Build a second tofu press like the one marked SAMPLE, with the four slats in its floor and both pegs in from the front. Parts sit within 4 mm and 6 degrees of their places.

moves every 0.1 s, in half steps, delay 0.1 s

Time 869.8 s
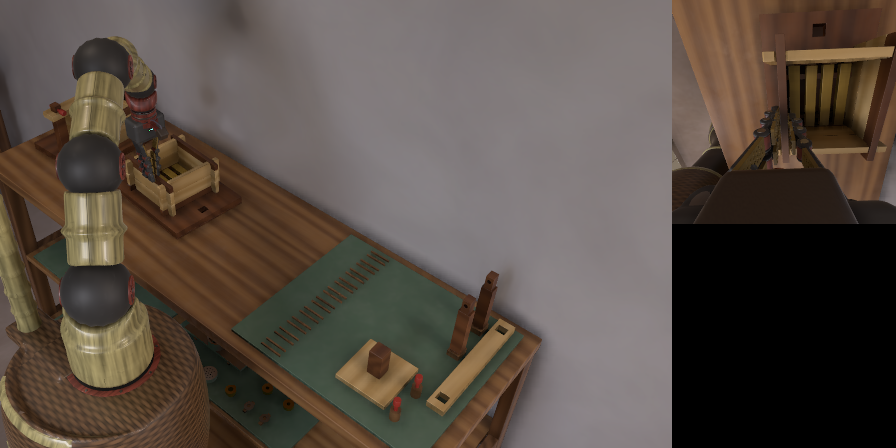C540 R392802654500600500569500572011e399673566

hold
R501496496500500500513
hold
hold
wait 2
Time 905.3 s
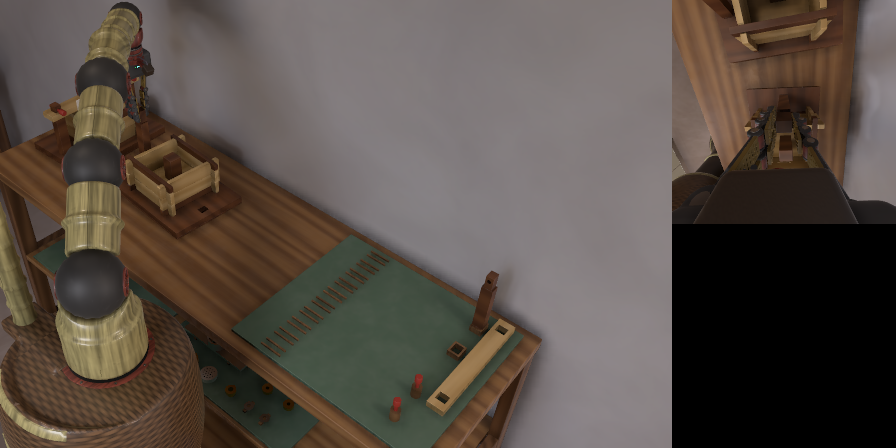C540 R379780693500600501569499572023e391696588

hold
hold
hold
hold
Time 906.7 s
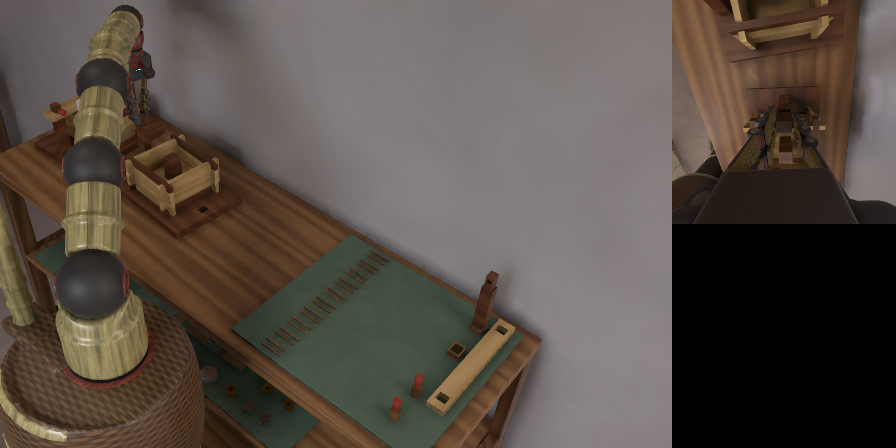C540 R379782693500600501569499572023e391696589

R501506494
R501508494
R501506496
R500506496
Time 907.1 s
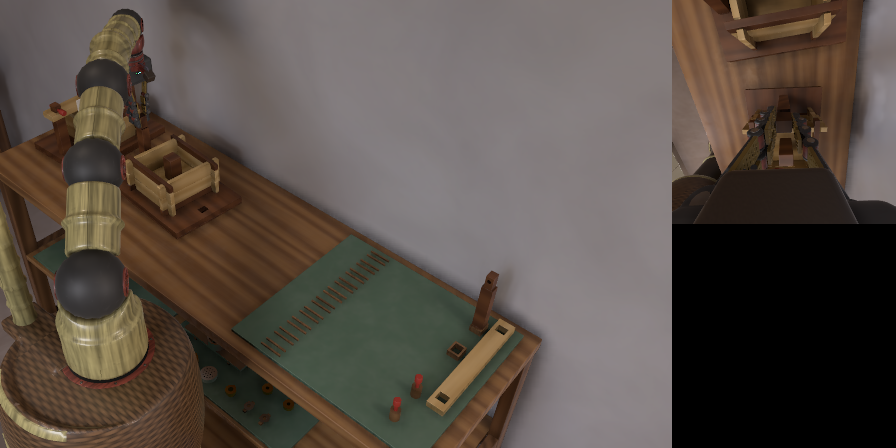C540 R379784693500600501569499572023e391697589

R500508496
R500508496
R501506494
R501502494
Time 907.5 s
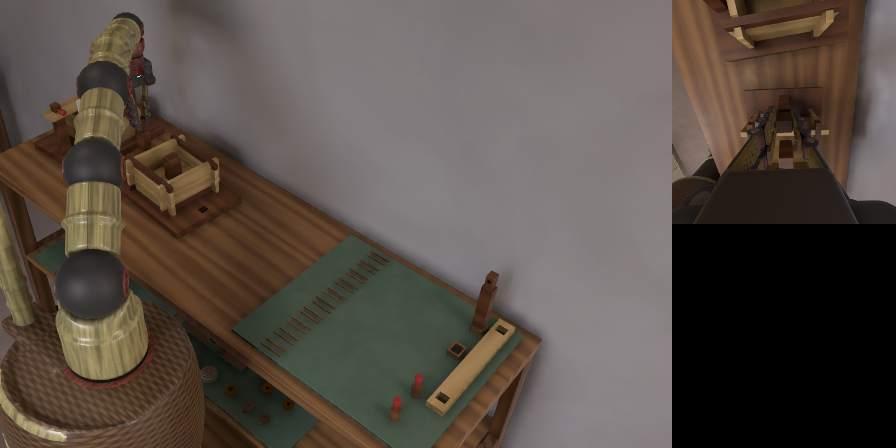C540 R378787693500600501569499572023e391698589

hold
hold
R501496496500500500516
hold
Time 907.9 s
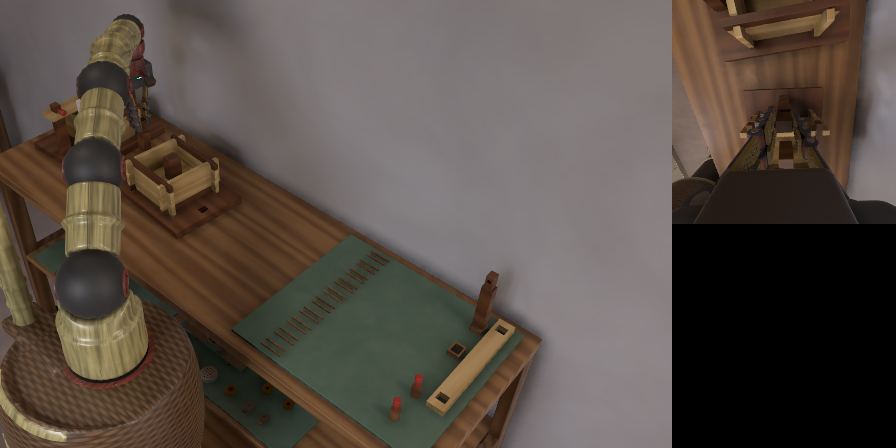C540 R379788693500600501569499572023e391698589

hold
hold
hold
R499496494
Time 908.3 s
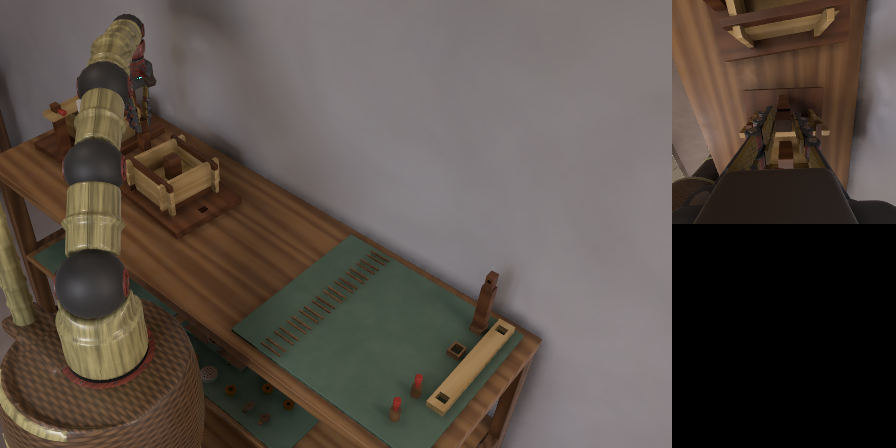C540 R379788693500600500569500572032e391698589

hold
hold
R501484496
R501454496
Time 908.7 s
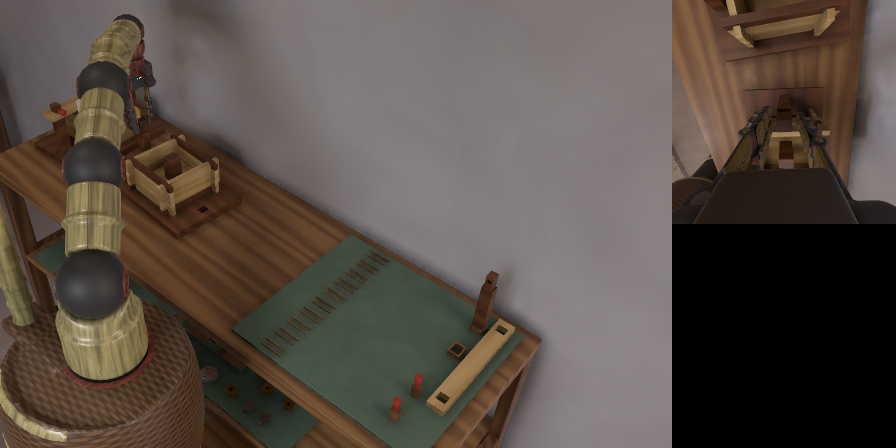C540 R379788693500600500569500572040e391698589

R513432488
R542432466
R574452446500500500504
R591468440
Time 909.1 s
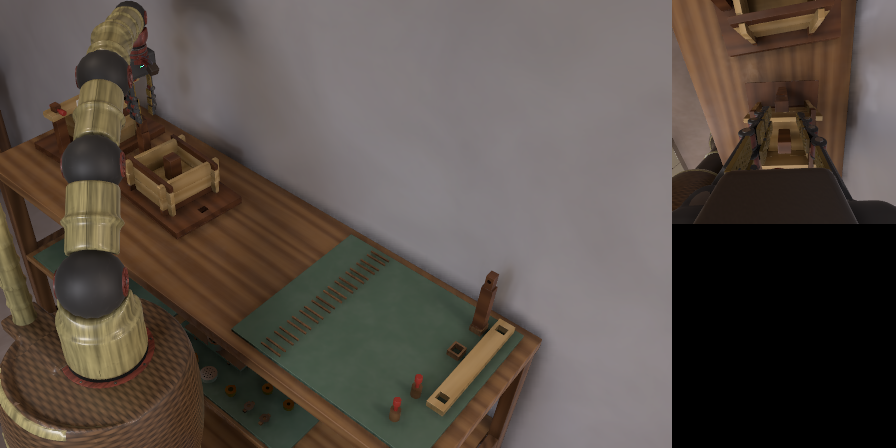C540 R384776689500600501569499572040e393690585

R595482438
R593492440
R593494440498498498500
R593492438
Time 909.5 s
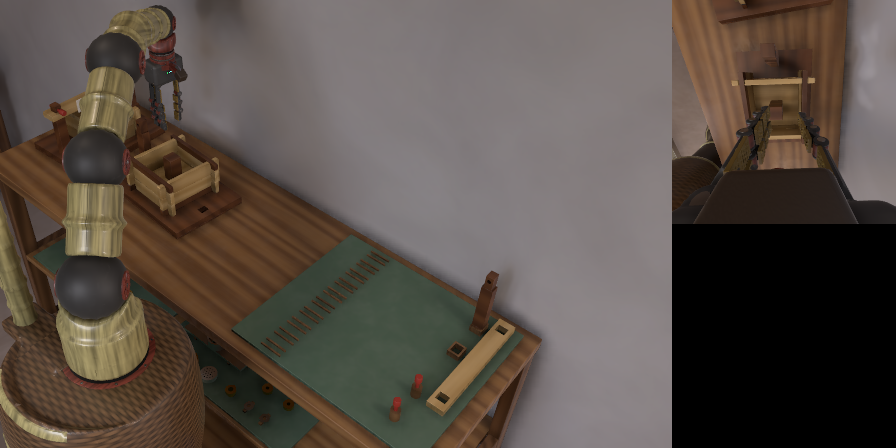C540 R405773677500600501569499572044e403675575

R593492436
R595492436
R595492436
R593492438
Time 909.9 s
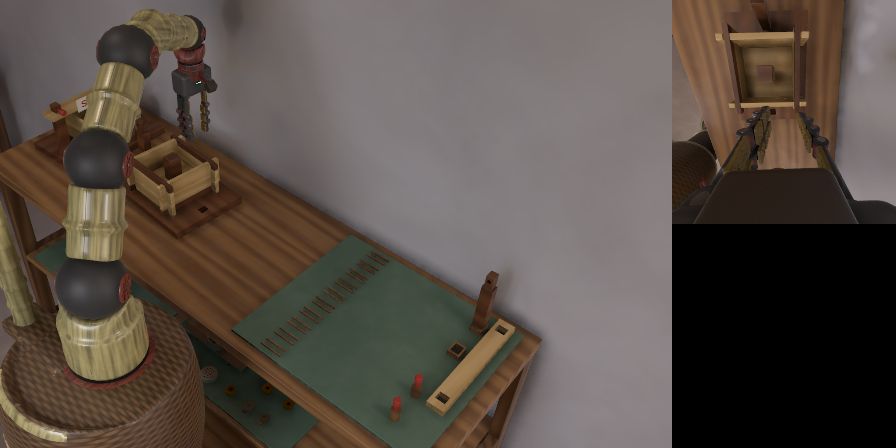C540 R425773664500600501568499573044e412666566

R593494438
R593494438
R595492438
R595492438
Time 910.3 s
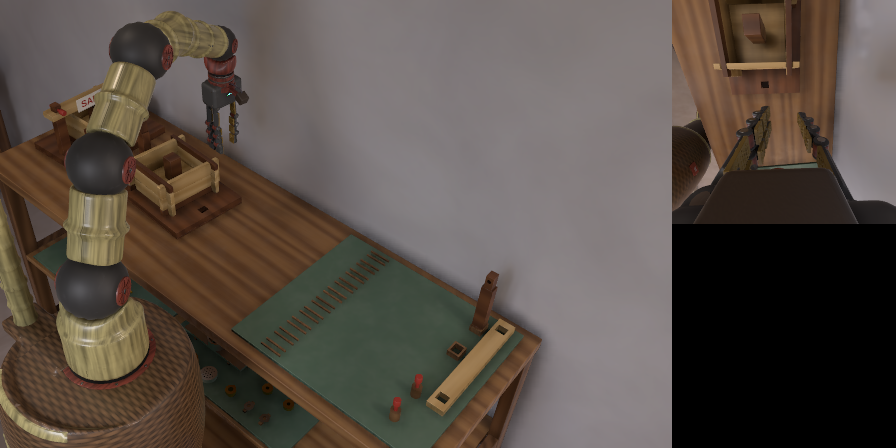C540 R445772651500600501568499573044e420660557

R593494436
R593494436500498498500
R595492438
R595492438
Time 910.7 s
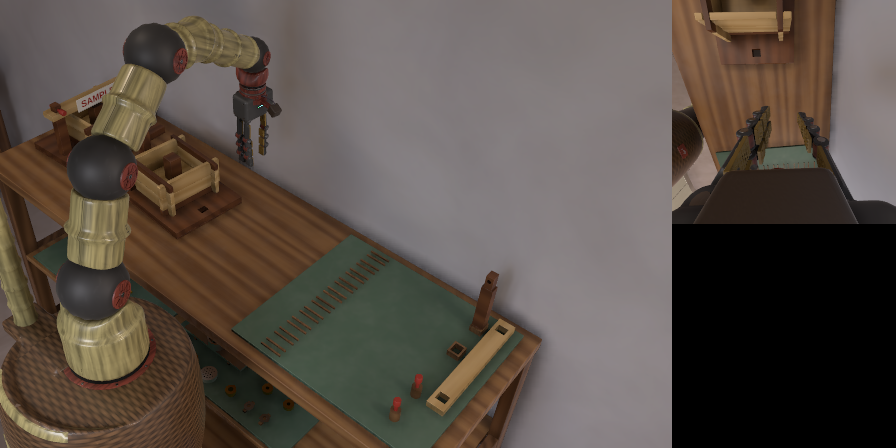C540 R466771638500600501568499573044e428656550

R593494438
R593496438
R593494438
R595494436
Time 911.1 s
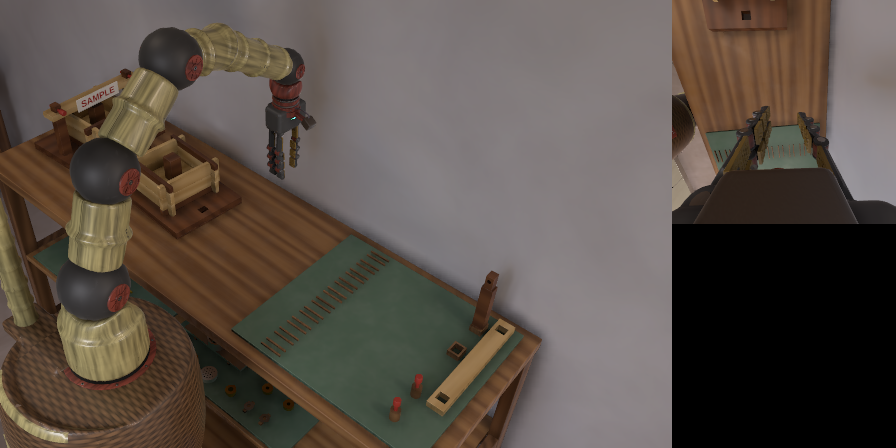C540 R486771625500600501568499574044e436655544

R595492436
R595494438
R593494438498498498500
R593494438
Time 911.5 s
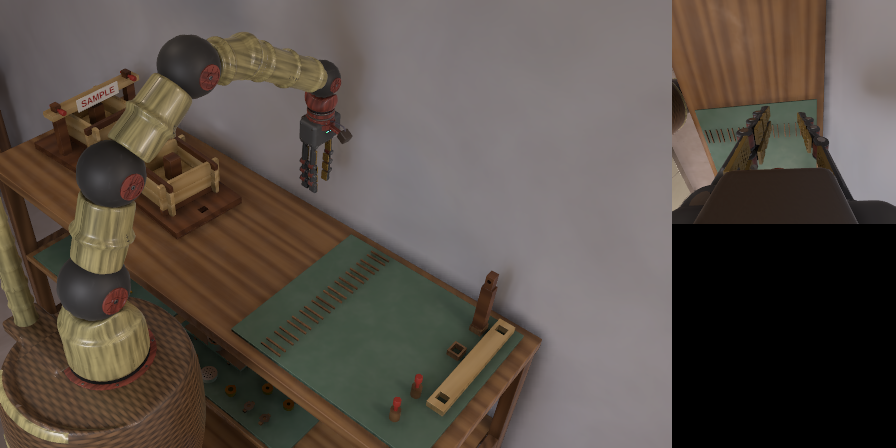C540 R506770612500600501568499574044e445655538

R593494438
R593494438
R595494438
R595494438
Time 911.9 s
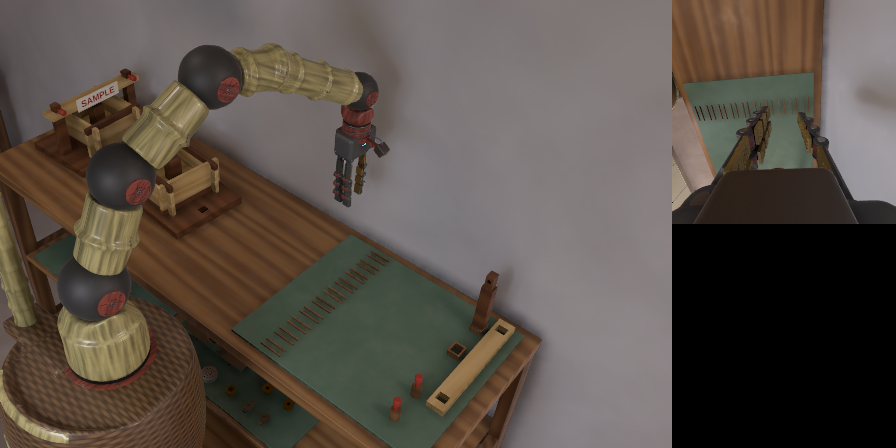C540 R527769599500600500567500574044e454657534

R593494438
R591494438
R591494438
R591494438500498498500
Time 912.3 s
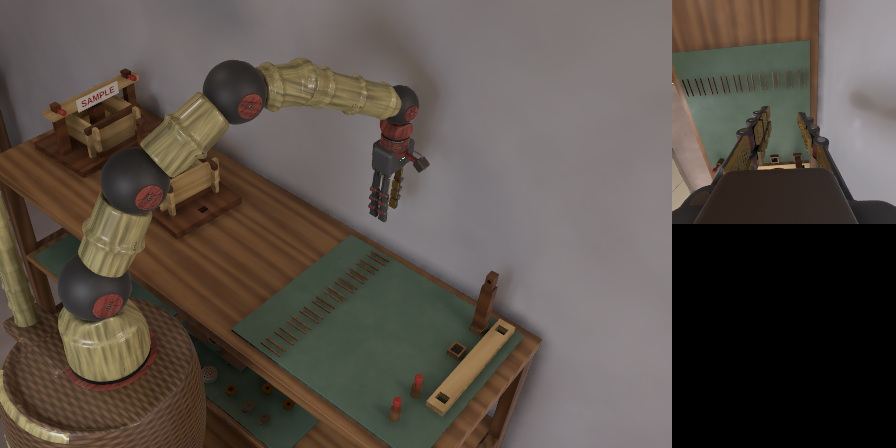C540 R547769586500600500567500574044e465661530

R593494440
R591494438
R591494438
R589494440
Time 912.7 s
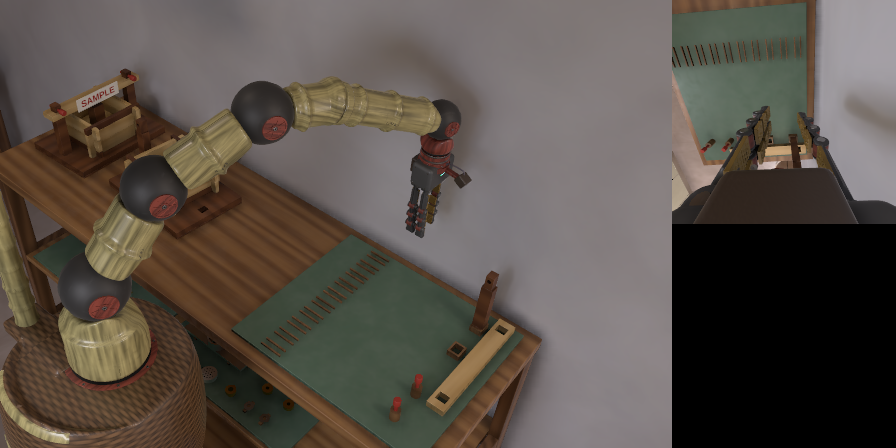C540 R568768573500600500566500575044e476668526

R589494440
R589494440
R587496441
R584502443500498498500
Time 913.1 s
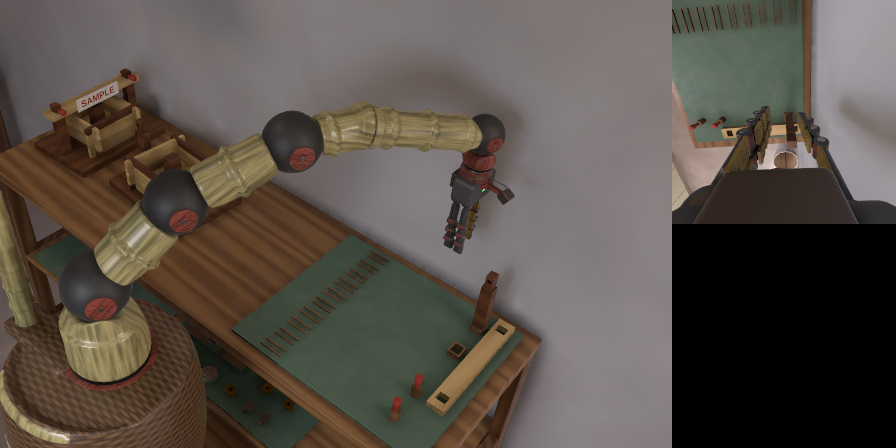C540 R588768560500600500566500575044e489680522

R574506450
R558514461
R539518471
R516516486
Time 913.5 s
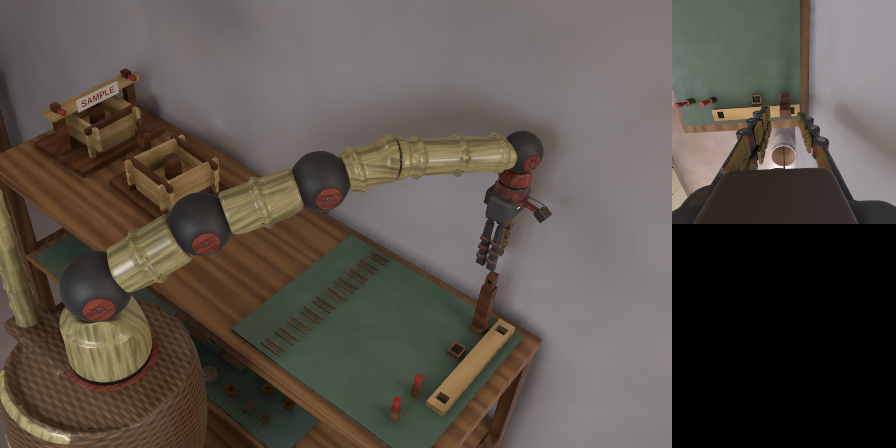C540 R604770550500600500566500575044e502698518

R500506496
R492500501
hold
R494500499
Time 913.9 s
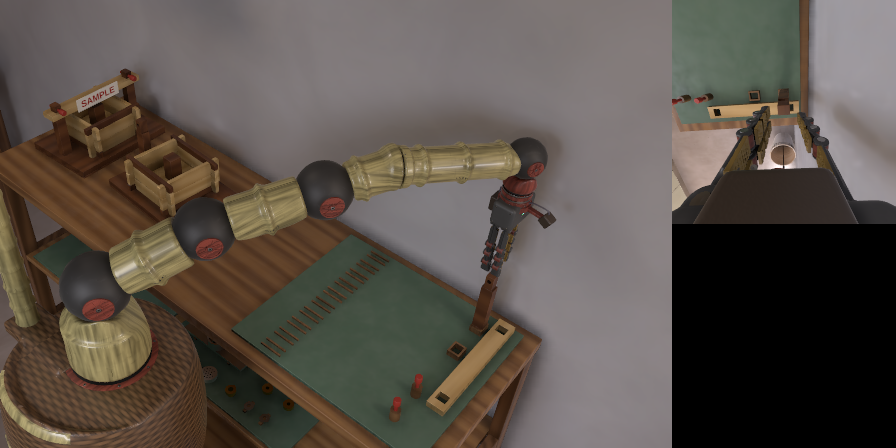C540 R606772549500600500566500575044e504703518

hold
hold
hold
hold
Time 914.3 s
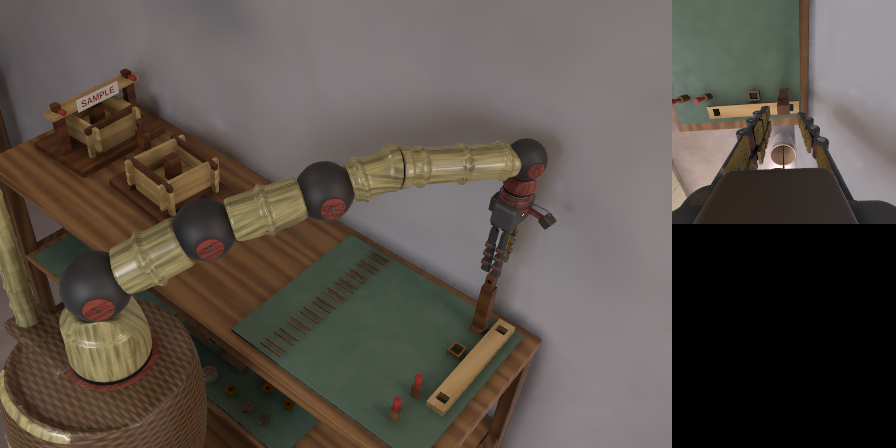C540 R606773549500600500566500575044e504703518

hold
R490496499
R488496500
R486496502
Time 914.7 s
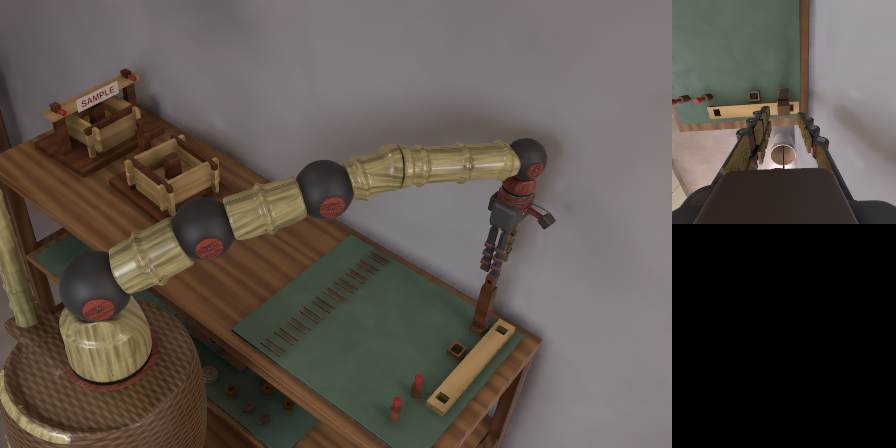C540 R605773549500600500566500575044e504702518

hold
hold
hold
R494516499500502500500
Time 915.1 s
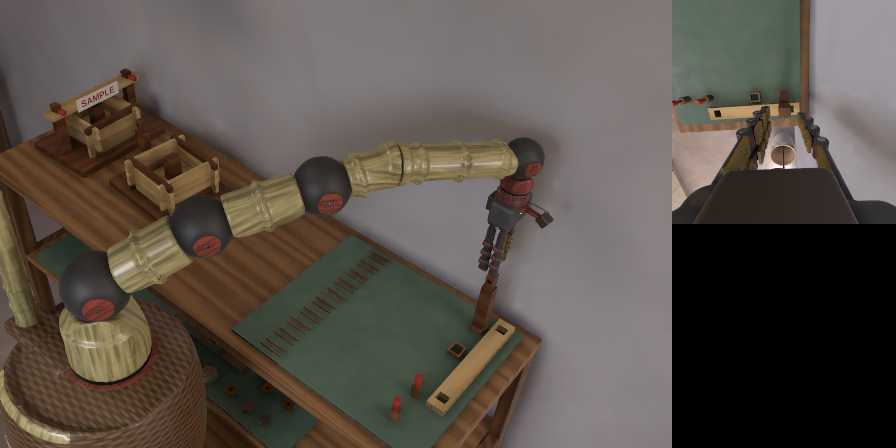C540 R604773549500600500566500575044e503701518

R494536499
R494548499500502500500
R496546500
R494538499
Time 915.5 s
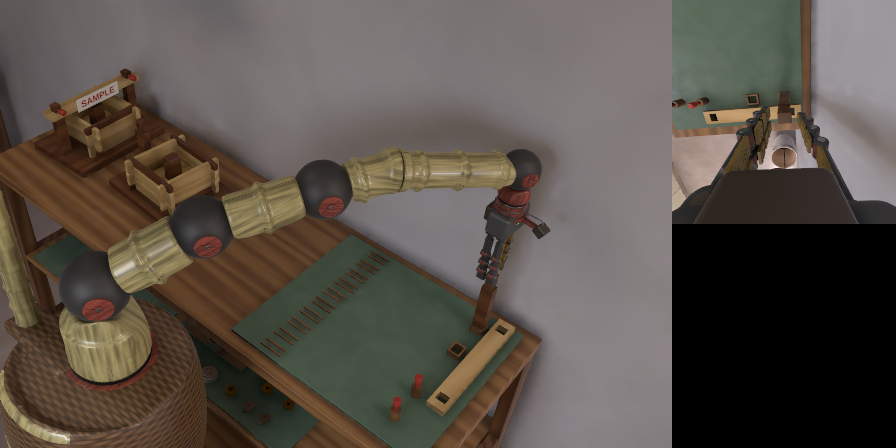C540 R605781549500600500567500574044e504703518

R494526499
R494508499
hold
hold
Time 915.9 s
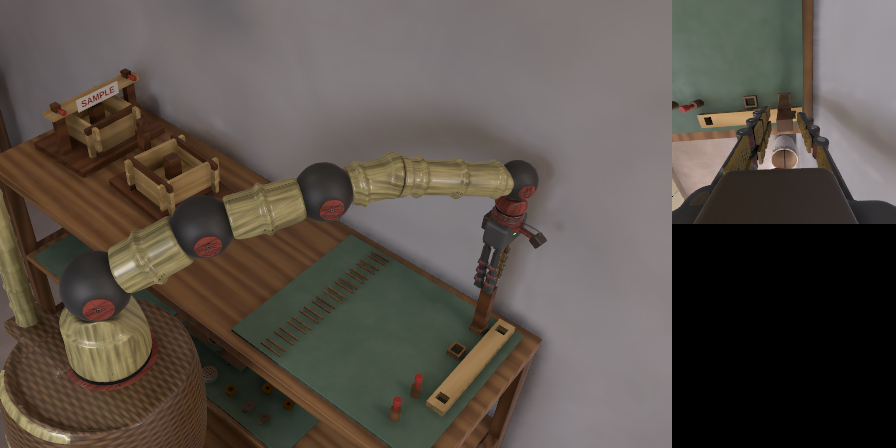C540 R604786550500600500567500574044e504704518

R494496499500500500472
hold
hold
R496496499
hold
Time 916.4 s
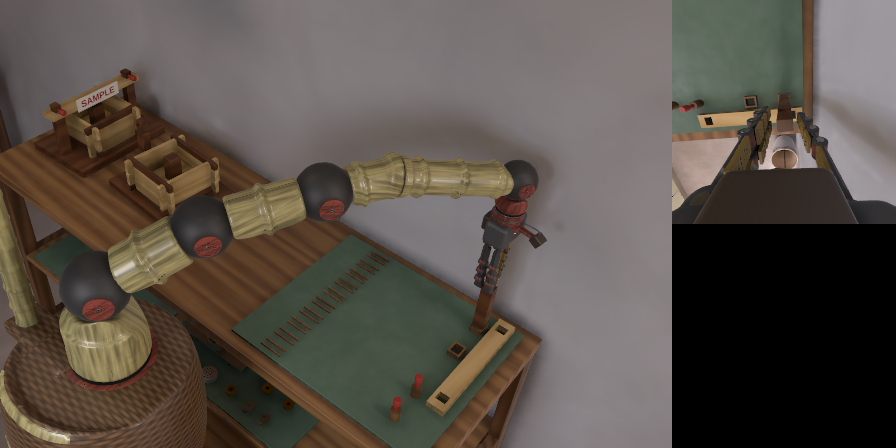C540 R604786550500600500567500574039e504704518

hold
hold
hold
hold
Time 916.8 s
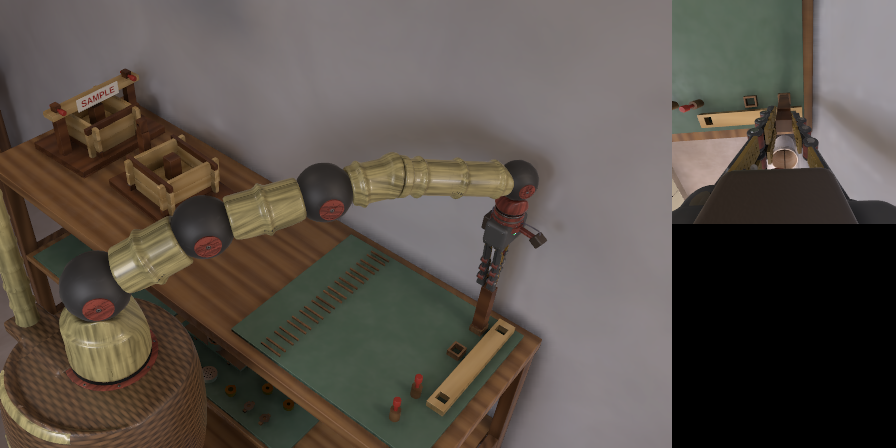C540 R604786549500600500567500574024e504704518

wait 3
R496496499
R498496498
hold
hold
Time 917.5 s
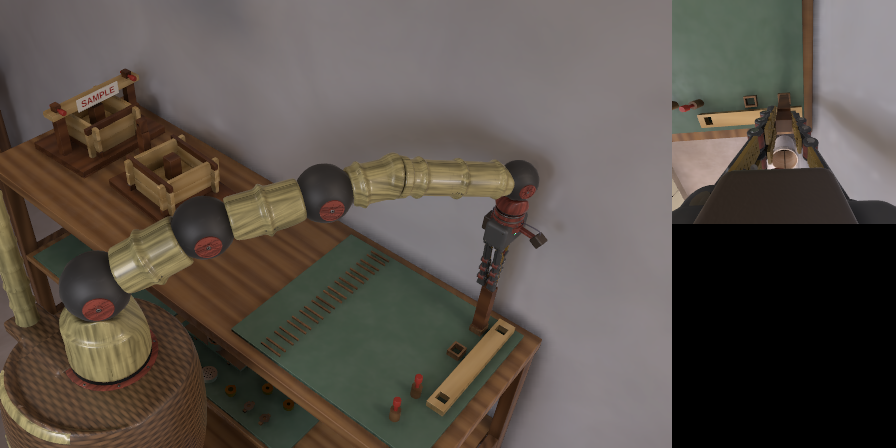C540 R605786549500600500567500574024e504705518

R494496499
R494490499
R492466501
R484440504
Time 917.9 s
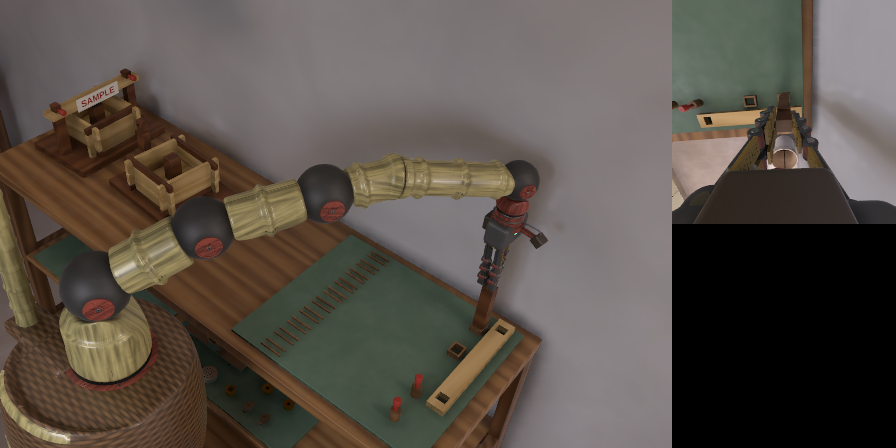C540 R605786549500600500567500574024e504705518

R458436519
R430450535
R409468546
R402482551
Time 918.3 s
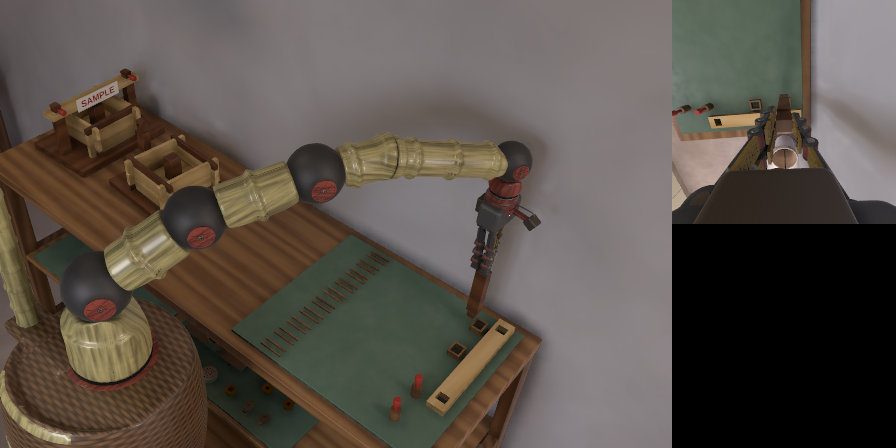C540 R597776554500600500567500574024e498691519

R402494553500502502500
R402496553
R402496551
R400496551
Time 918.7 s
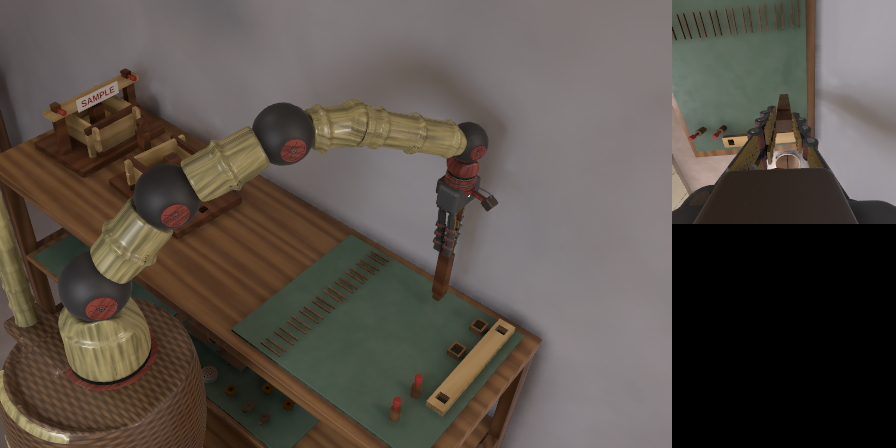C540 R577774565501600500568499574024e484675523

R400496551
R400494553
R402496553
R402496553
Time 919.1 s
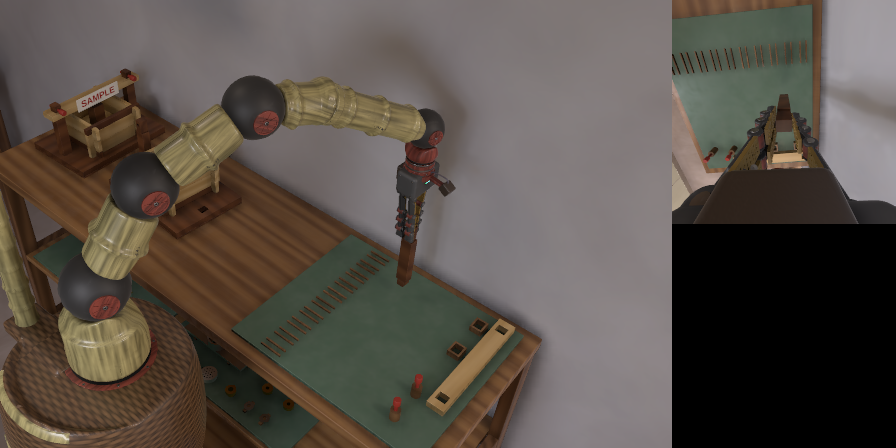C540 R556774576501600500568499574024e471665526

R402498551500502502500
R402496551
R402496551
R402496553
